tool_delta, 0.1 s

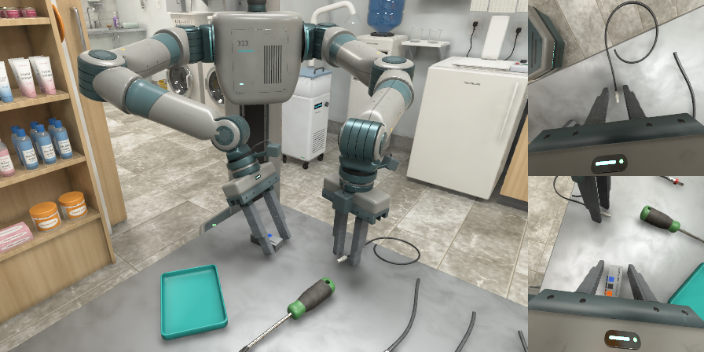R 27 477 620, 38 88 -27, -58 0 -81, 56. L 176 483 584, 0 100 0, 59 0 -80, 34. Camera 496, 0 45 89, 100 0 0

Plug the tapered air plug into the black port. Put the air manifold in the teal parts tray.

R500500500500500500460 L500500500500500500466
